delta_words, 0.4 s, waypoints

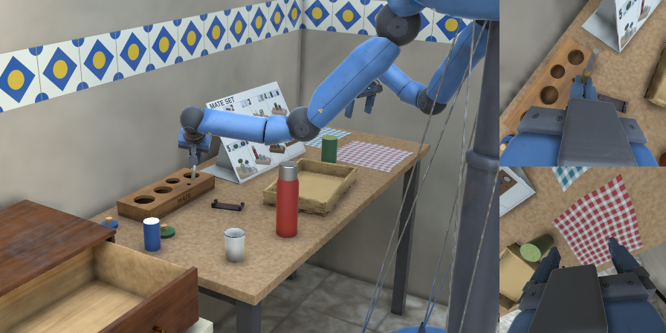R 415 687 2362, -10 99 14, 81 0 59, 94. L -166 703 1925, -3 74 68, 98 14 -12, 7. Base. Camera 866, 0 36 93, 100 0 0

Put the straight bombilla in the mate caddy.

R right 0 L left 25 away 18 tipaway 12 ccw 16 tipright 7 close 6 B500500500
